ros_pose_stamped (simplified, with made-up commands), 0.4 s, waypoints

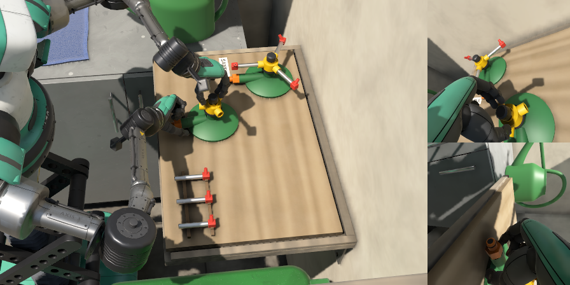R 417 139 39, 66 10 -74, -14 99 1, 25, tips 15 19 124, 15 74 125, 6 44 74, -10 40 66, -21 39 60. L 494 160 122, -1 0 -100, -84 -55 1, 36, tips 15 -22 124, 24 -72 125, 6 -72 126, -10 -40 66, -21 -39 60. Base. Camera 436 -788 1191, 4 60 -80, 100 -6 1
right_pose: {position: {x: 0.4166, y: 0.1388, z: 0.0394}, orientation: {x: -0.064, y: 0.932, z: 0.028, w: 0.356}}
right_gripper: {position: 0.0248}
right_thumb: {thumb_x: 0.0146, thumb_y: 0.0191, thumb_z: 0.1241}
right_index: {index_x: 0.0154, index_y: 0.0742, index_z: 0.1250}
right_middle: {middle_x: 0.0060, middle_y: 0.0435, middle_z: 0.0744}
right_ring: {ring_x: -0.0099, ring_y: 0.0404, ring_z: 0.0661}
right_little: {little_x: -0.0215, little_y: 0.0390, little_z: 0.0596}
left_pose: {position: {x: 0.4938, y: 0.1602, z: 0.1217}, orientation: {x: 0.879, y: -0.476, z: -0.002, w: 0.003}}
left_gripper: {position: 0.0355}
left_thumb: {thumb_x: 0.0149, thumb_y: -0.0216, thumb_z: 0.1243}
left_index: {index_x: 0.0238, index_y: -0.0723, index_z: 0.1253}
left_middle: {middle_x: 0.0060, middle_y: -0.0721, middle_z: 0.1256}
left_ring: {ring_x: -0.0099, ring_y: -0.0399, ring_z: 0.0657}
left_little: {little_x: -0.0214, little_y: -0.0387, little_z: 0.0598}
base: {forward: 0.0000, left: 0.0000, turn_left: 0.000}

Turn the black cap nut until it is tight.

right_pose: {position: {x: 0.4171, y: 0.1382, z: 0.0394}, orientation: {x: -0.064, y: 0.932, z: 0.028, w: 0.356}}
right_gripper: {position: 0.0250}
right_thumb: {thumb_x: 0.0147, thumb_y: 0.0190, thumb_z: 0.1242}
right_index: {index_x: 0.0152, index_y: 0.0741, index_z: 0.1250}
right_middle: {middle_x: 0.0056, middle_y: 0.0436, middle_z: 0.0740}
right_ring: {ring_x: -0.0102, ring_y: 0.0404, ring_z: 0.0665}
right_little: {little_x: -0.0208, little_y: 0.0386, little_z: 0.0591}
left_pose: {position: {x: 0.4921, y: 0.1613, z: 0.1211}, orientation: {x: 0.864, y: -0.503, z: 0.000, w: -0.002}}
left_gripper: {position: 0.0223}
left_thumb: {thumb_x: 0.0150, thumb_y: -0.0282, thumb_z: 0.1243}
left_index: {index_x: 0.0238, index_y: -0.0657, index_z: 0.1254}
left_middle: {middle_x: 0.0060, middle_y: -0.0636, middle_z: 0.1256}
left_ring: {ring_x: -0.0100, ring_y: -0.0399, ring_z: 0.0654}
left_little: {little_x: -0.0210, little_y: -0.0391, little_z: 0.0596}
base: {forward: 0.0002, left: 0.0000, turn_left: 0.000}
